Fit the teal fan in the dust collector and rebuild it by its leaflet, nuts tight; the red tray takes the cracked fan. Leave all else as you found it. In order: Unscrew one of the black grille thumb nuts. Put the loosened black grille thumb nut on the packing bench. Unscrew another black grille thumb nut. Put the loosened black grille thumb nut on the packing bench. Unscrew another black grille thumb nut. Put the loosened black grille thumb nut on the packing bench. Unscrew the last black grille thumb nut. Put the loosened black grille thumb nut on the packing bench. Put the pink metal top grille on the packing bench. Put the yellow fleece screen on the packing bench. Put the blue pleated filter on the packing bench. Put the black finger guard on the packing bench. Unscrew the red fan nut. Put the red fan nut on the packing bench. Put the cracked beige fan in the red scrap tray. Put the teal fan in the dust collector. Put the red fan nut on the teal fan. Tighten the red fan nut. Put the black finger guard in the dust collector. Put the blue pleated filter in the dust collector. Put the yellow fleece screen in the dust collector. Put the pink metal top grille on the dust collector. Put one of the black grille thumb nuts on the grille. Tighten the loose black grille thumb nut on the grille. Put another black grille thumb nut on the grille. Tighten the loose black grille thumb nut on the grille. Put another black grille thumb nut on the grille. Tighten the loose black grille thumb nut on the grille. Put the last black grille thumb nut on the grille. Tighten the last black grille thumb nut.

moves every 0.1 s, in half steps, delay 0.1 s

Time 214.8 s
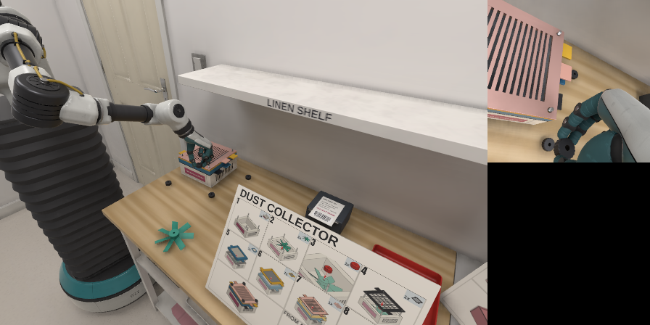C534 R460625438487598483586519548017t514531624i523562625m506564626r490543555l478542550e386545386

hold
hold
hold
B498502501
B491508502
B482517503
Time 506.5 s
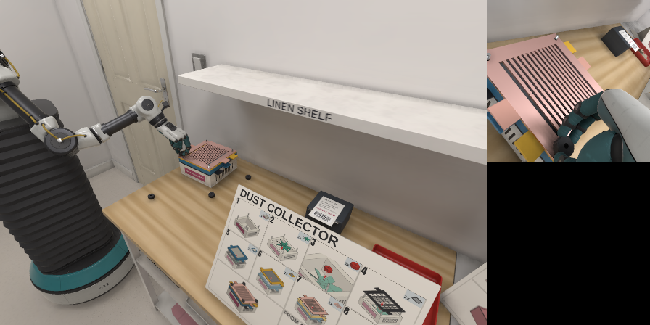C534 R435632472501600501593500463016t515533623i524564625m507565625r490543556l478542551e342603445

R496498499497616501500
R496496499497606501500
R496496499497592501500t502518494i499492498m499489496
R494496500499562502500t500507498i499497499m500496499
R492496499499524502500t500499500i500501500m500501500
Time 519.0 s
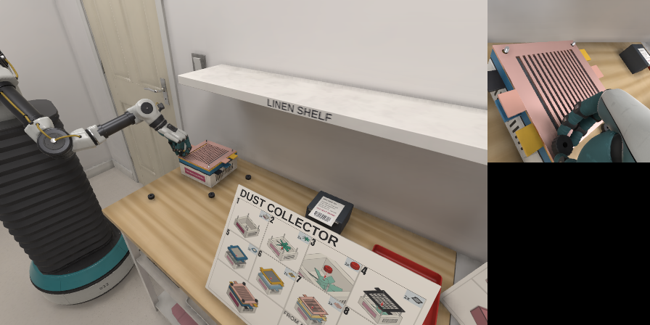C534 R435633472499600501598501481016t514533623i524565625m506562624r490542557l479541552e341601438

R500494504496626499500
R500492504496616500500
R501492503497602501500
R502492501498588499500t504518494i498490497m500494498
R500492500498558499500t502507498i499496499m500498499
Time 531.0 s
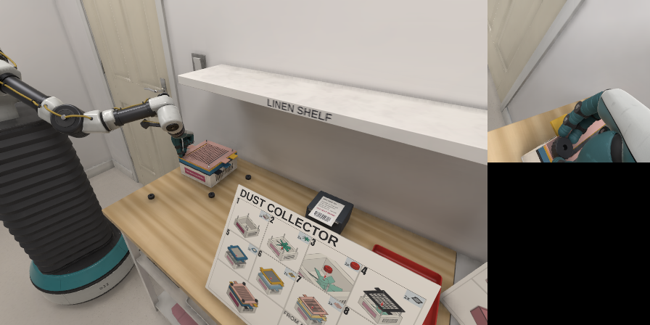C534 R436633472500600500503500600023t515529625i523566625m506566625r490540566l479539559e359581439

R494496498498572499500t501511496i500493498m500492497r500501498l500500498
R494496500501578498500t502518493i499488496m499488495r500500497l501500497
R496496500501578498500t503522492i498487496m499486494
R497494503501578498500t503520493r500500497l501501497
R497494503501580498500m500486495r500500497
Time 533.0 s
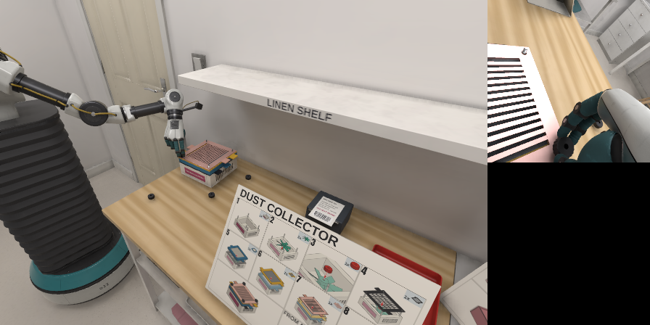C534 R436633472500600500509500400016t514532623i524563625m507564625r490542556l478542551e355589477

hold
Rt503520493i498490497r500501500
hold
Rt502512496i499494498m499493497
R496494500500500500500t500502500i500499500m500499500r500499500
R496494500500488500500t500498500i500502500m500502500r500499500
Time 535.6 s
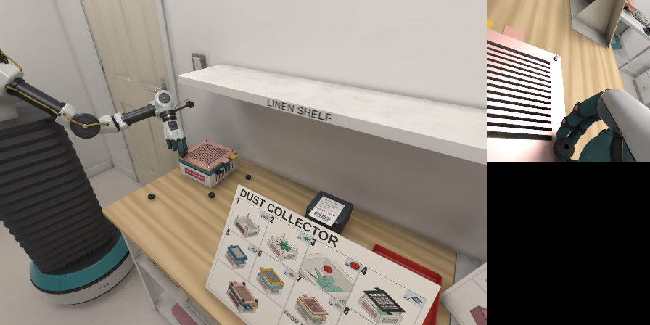C534 R436633472500600500539500408015t509533623i524562625m507564625r490540560l479540554e348598467

R494494500500550500500t512519494i498492498m499487495l500501498
R494494500499520502500t513516495i498493498m500490496r500501498
Rt513514496i498494498m500493497r500501498
R497494501500502500500t512510497i498494498m500495497l500501499
Rt510508498i498495498m500496498r499501499
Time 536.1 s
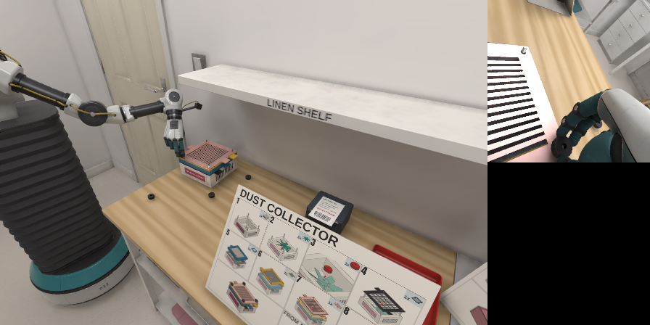C534 R435633472500600500510500401015t511533623i525563626m506562625r490541557l478541552e355589476

Rt510507498r499502499
Rt509508498i498494498r500501500
Rt504504499i499497499m500498499
Rt500499500i500501500m500501500r501499500
Rt500497500i500503500m500503500r500499500
Ri500503500m500503500
hold
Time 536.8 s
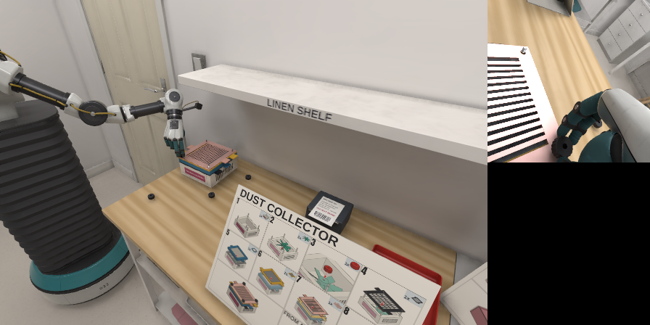C534 R436633472500600500509500400019t510530623i525565625m506565625r491542556l478542551e355589477

R496496500t500498500i500502500m500502500
Rt502496501i500503500m500503500r500499504l500500503
Rt503496501l500498505
Rt503497501i499501500r500499507l501497505
Rt502497500i499502500m500502500l501498504
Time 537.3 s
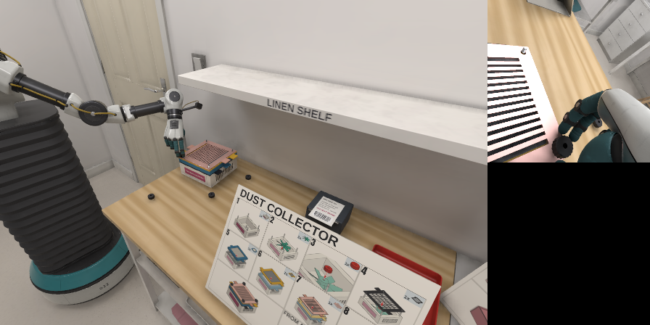C534 R436633473500600500509500400028t513526624i525570625m506569625r490541560l478541554e355589477

Rt502496500i499502500m500503500r500500504l500500503
Rl500500502
Rr500500502l500500502
Rt500498500i500502500m500502500
R496486499
R496472499t500498500i500502500m500502500r500500501
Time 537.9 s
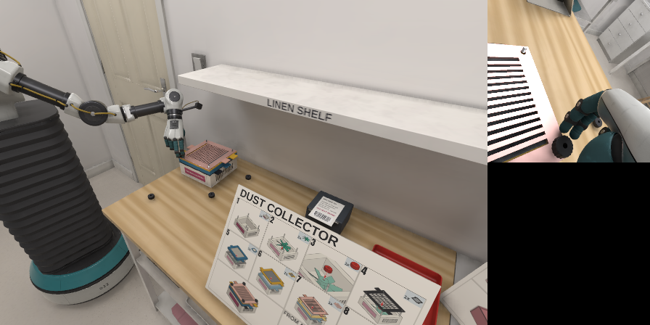C534 R436633473500600500509500400035t515522624i523572625m506572625r490540565l478539559e355589477

R498464499
R497466501
R496478500
hold
R498494499
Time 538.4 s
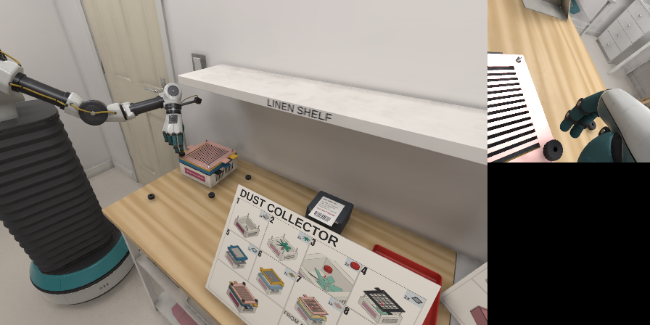C534 R436627473500600500509500400039t515520624i523574625m506574625r490540566l478539559e355588476

hold
hold
R496494500
R496482500e500484500
R496466500e500464500
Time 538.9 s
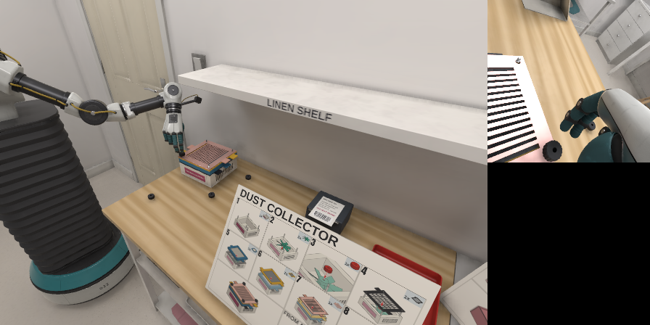C534 R436626473500600500509500400039t515520624i523574625m506574625r490540566l478539559e356588476

R498448499e500448500
R496442499e502446501
R496450500e500450500
R496456500e500452500
R497460501e499452502
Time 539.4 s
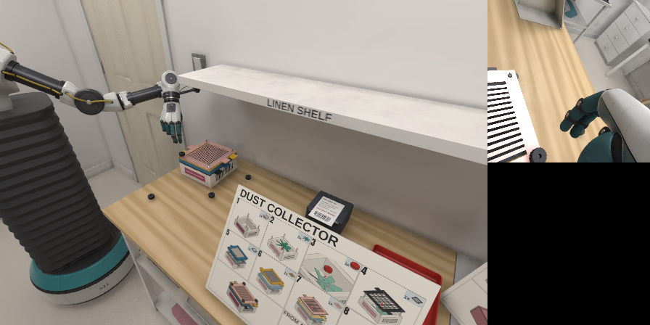C534 R436614473500600500509500400039t515520624i523574625m506574625r490540566l478539559e356578476

R498462499e500454500
R496472500e499458502
R496486500
hold
hold
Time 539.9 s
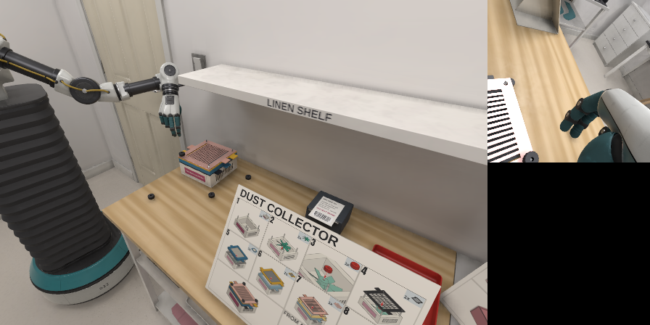C534 R436608473500600500509500400039t515520624i523574625m506574625r490540566l478539559e355567477

hold
hold
R487506484
R476522469
R468534455
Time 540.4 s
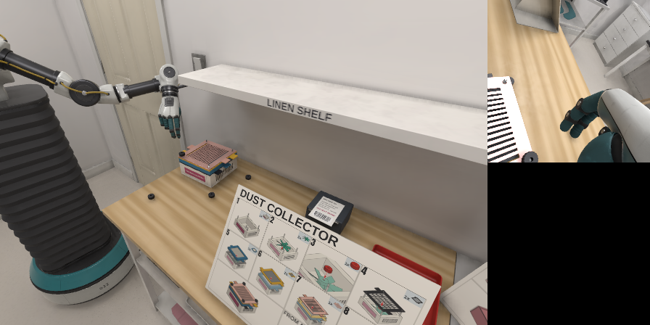C534 R434610471500600500509500400039t515520624i523574625m506574625r490540566l478539559e355569476

R466540450
R457550440
R450560431
R446568423
R445570421
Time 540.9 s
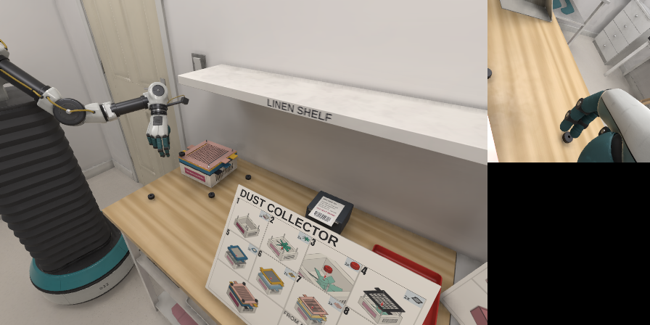C534 R424624456500600500509500400039t515520624i523574625m506574625r490540566l478539559e346582459

R445568421
R447564426
R455556435
R463546447
R471534459
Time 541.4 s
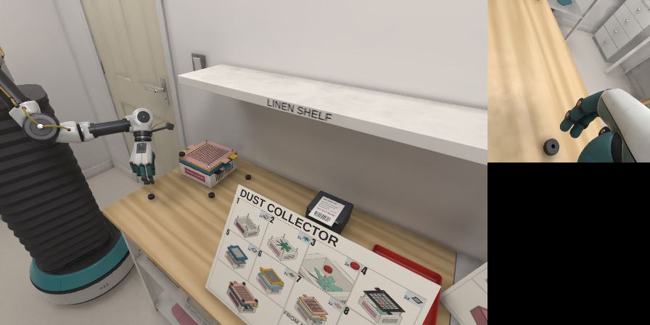C534 R412641437500600500509500400039t515520624i523574625m506574625r490540566l478539559e334588437

R477524470
R489510485
R495502496
hold
hold
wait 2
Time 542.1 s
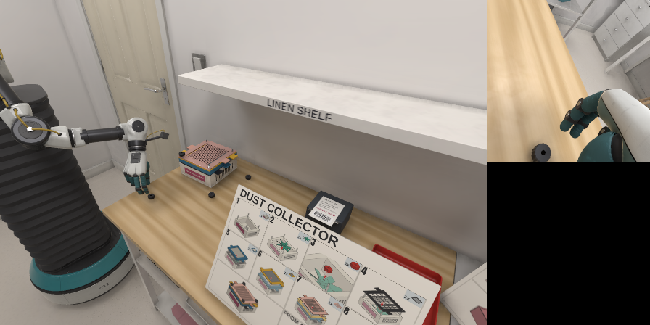C534 R409646431500600500509500400039t515520624i523574625m506574625r490540566l478539559e330587430

R499496502
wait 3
R506520507
R512544509t500501500
R510552508t501506499i500497499m500497499r500500499
R505544504499498497500t500501500i500499500m500500501r499500500
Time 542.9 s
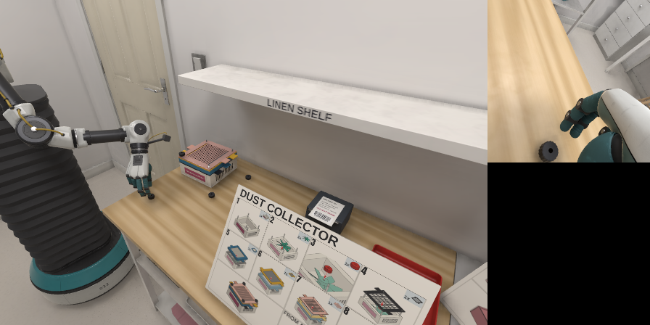C534 R410651432500600500509500400039t515520624i523574625m506574625r490540566l478539559e331589434

R499524502t501508499i500496499m500497499r500500499
Rt501514497i499493499m500493498r500500497l501500497
R498496499t500498500i500501500m500499500r500500501l501500500
Rt499495501i500503501m500502501r500500501l500500501
Rt499492502i501502501m500501502
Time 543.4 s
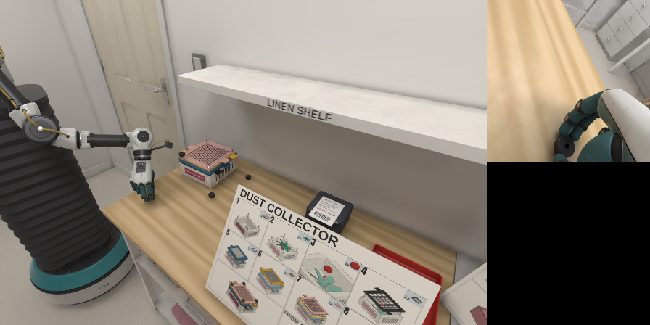C534 R411657432501600500510500401022t516531622i523568624m506569624r490540564l479539558e331590439

Rt500500501i500497500m500497500
Rt500504500i500498500m500497500
Rt500502500i500497500m500497500
Rt500507499i500497500m500497499r500500499l501500499
Rt500502500i500496500m500497500r500500501l501500500
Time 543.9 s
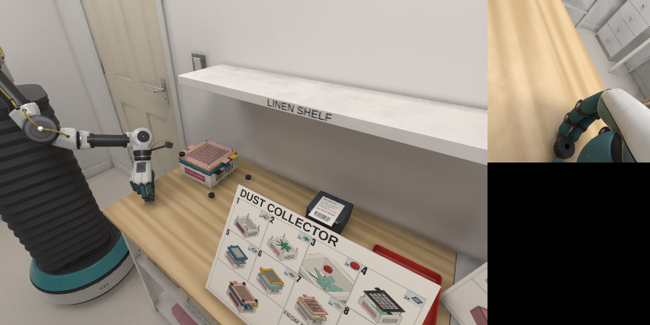C534 R411657432501600500510500401027t515526624i524569625m506568625r490540566l478539560e331590439

Rt500505499i500498499m500498499r500500499
Rt500499500i500499500m500499500r500500501
Rt500505499i500497499m500497499r500500499l500500499
Rt501509498i499495500m500495499r500500497l500500497
Rt500507498i500497499m500497499
